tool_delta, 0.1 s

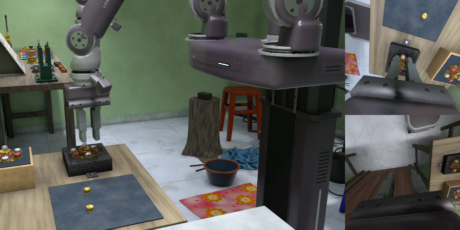R -254 187 1176, -1 100 0, 40 0 -92, 45. L -195 291 861, 0 100 0, -89 0 -45, 21. Base. Camera 1180, 0 27 96, 100 0 0

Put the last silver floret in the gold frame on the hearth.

R500500500500500500500 L510482462501501500539 B500500500
